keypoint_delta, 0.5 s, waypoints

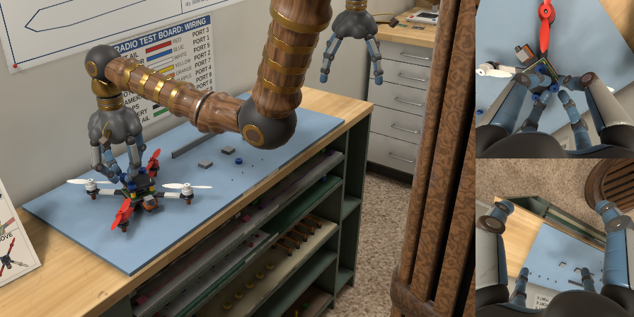R 324 537 1478, 0 100 0, -83 0 -55, 195, tips 0 -110 179, 109 0 179, 0 109 179, -109 0 179. L -307 643 1087, 0 100 1, -69 0 -73, 27, tips 0 23 179, 23 0 179, 0 -23 179, -23 0 179. Base. Camera 1598, -2 49 87, 100 3 0

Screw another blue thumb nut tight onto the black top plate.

R500500500 L500500501545500488457500511t500500500i500500500m500500500r500500500 B500500500
